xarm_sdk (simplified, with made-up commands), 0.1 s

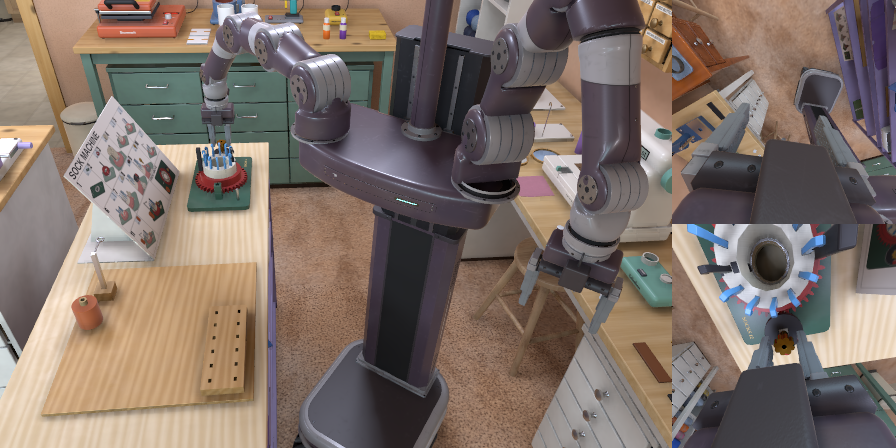R -130 -685 916, 1 -1 -100, 60 -80 1, 36. L 271 388 1154, 0 0 -100, 0 -100 0, 94. Base. Camera 924 372 1738, -68 -40 -62, -53 85 3
right.set_servo_cartesian([-129.7, -684.9, 916.4, 179.4, 0.0, 36.9])
right.set_gripper_position(326)
left.set_servo_cartesian([271.3, 387.5, 1154.4, -180.0, 0.0, 0.0])
left.set_gripper_position(850)
base.move(0.0, 0.0, 0.0)

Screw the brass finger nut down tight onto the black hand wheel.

right.set_servo_cartesian([-130.2, -684.9, 916.5, 179.2, 0.1, 36.9])
right.set_gripper_position(39)
left.set_servo_cartesian([271.1, 387.8, 1154.4, -180.1, 0.1, 0.0])
